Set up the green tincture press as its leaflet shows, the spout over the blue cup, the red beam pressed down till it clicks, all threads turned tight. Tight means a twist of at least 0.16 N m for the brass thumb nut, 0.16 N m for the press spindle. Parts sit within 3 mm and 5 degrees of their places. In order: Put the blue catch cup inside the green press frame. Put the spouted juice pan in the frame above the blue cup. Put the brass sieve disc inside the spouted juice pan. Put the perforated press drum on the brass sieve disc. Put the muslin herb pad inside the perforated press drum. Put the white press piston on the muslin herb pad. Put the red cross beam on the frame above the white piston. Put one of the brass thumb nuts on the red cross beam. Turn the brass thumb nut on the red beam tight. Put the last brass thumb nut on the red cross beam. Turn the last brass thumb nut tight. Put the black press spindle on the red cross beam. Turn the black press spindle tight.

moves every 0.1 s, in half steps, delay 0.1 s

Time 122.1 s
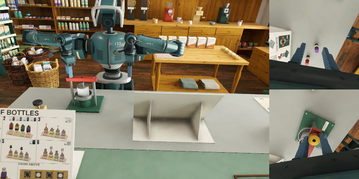C528 R406616506500600500458500591029e340568542 L495614512500600500500500600046e565576531

R500500500500612500500
R500500500500606500500
R500500500500566500500
R500500500500524500500
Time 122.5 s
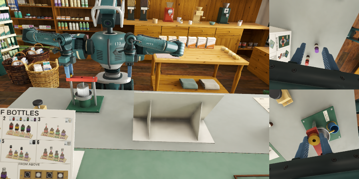C528 R406616506500600500526500596029e340566543 L495614512500600500500500600046e565576531

hold
hold
R500500500500478500511
R500500500500452500500e500500500
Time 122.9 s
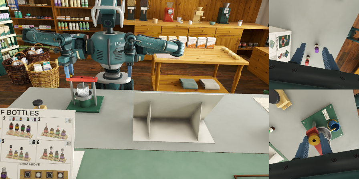C528 R406616506500600500522500598031e340566543 L495614512500600500500500600046e565576531

R500500500500422500500
R500500500500400500500
R500502500500392500500
R500500500500390500500e498510496
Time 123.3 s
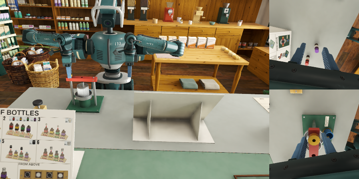C528 R406616506500600500457500590040e340568542 L495614512500600500500500600046e565576531

R500500500500388500500
R500500500500388500500
R500500500500388500500e500510496
R500500500500388500500
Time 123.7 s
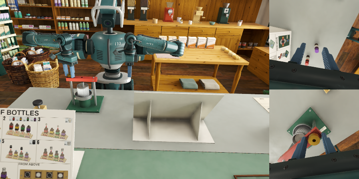C528 R406616506500600500404500529040e339571541 L495614512500600500500500600046e565576531

R500500500500388500500
R500500500500388500500
R500500500500388500500e500510496
R500500500500388500500
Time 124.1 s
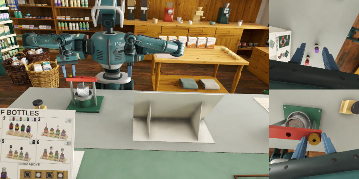C528 R406616506500600500414500449040e339574540 L495614512500600500500500600046e565576531

R500500500500388500500e501504497
R500502500500388500500
R500500500500388500500
R500500500500388500500
